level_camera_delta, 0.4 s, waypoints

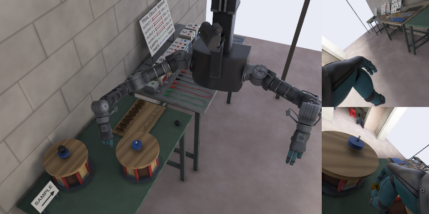R -357 1281 1000, -1 100 -1, 22 -1 -98, 8, tips 18 30 106, 18 63 108, 7 43 66, -10 41 58. L 538 1151 794, 3 100 2, 43 -3 90, 71, tips 15 -4 124, 24 -90 125, 6 -89 125, -10 -41 66. Base. Camera 1434, -4 71 70, 100 6 0

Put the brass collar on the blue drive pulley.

R544425484500500500492t500505498i501493497m500501497r500501498 L500500500500500500499t500500500i500500500m499500500r500500499
